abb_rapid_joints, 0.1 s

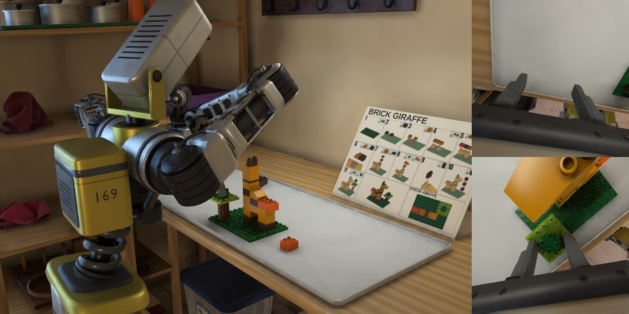R joints 118 -12 -104 99 -76 77 133, 308 104 97, 22 -11 -97, -45 -89 0, 42. L joints 99 85 -87 129 -82 99 48, 310 332 116, 0 0 -100, 5 -100 0, 74. Torso joints 318. Base. Camera -346 -1005 549, 52 81 -27, 84 -54 -3
T_ROB_R: MoveAbsJ [117.6,-12.4,-103.9,99.3,-75.8,77.4,133.2], vmax, fine, tool0;
T_ROB_R: g_MoveTo 42.4;
T_ROB_L: MoveAbsJ [99.0,85.2,-87.3,129.2,-82.0,98.5,47.6], vmax, fine, tool0;
T_ROB_L: g_MoveTo 73.6;
Set_torso [317.9];
Set_base [0.0,0.0,0.0];

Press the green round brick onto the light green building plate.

T_ROB_R: MoveAbsJ [117.7,-12.4,-103.7,99.1,-75.6,77.7,133.0], vmax, fine, tool0;
T_ROB_L: MoveAbsJ [99.0,85.2,-87.2,129.1,-81.9,98.6,47.6], vmax, fine, tool0;
